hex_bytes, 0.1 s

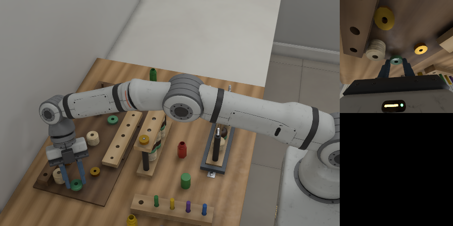R -282 1044 723, 17 87 -46, 94 0 34, 34. Base. Camera 1082, -1 72 69, 100 1 0

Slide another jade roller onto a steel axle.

79881A73D7D27F97DAFFF800800800
